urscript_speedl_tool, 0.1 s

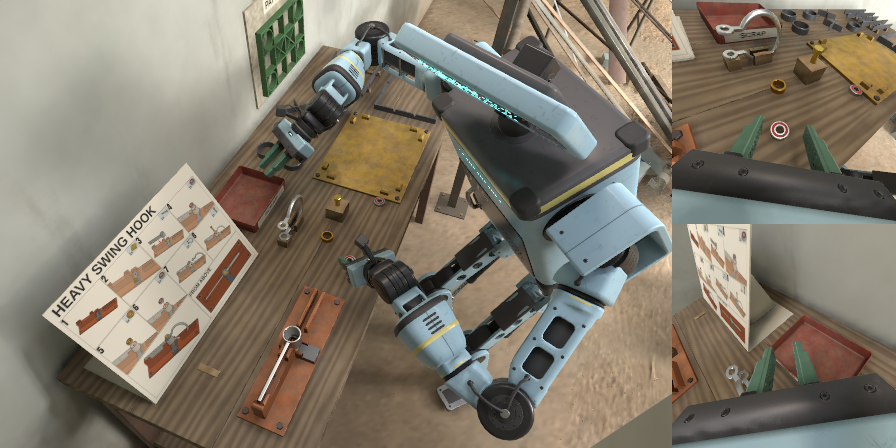R -169 844 884, -70 58 -42, -51 0 86, 26. L 52 955 687, -36 58 73, 90 0 44, 56. Base. Camera 1001, 1 77 64, 100 -1 0

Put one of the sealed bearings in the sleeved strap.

speedl(in_tool([0.000, 0.000, 0.000, 0.00, 0.00, 0.00]), a=5) # right
rq_move(195) # right
speedl(in_tool([-0.012, -0.002, 0.018, 0.00, 0.00, 0.00]), a=5) # left
rq_move(126) # left
set_base([0.000, 0.000, 0.00])
